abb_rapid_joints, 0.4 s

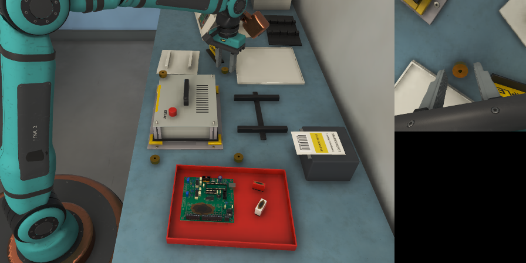R joints -45 13 97 0 69 -15, 567 504 24, 0 0 -100, -87 50 0, 42. Camera 582 -466 671, -8 70 -70, 99 11 0
MoveAbsJ [-45.0,13.5,97.3,-0.2,69.0,-15.1], vmax, fine, tool0;
g_MoveTo 42.1;

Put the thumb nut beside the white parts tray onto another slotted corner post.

MoveAbsJ [-45.0,13.8,98.3,-0.2,67.6,-15.0], vmax, fine, tool0;
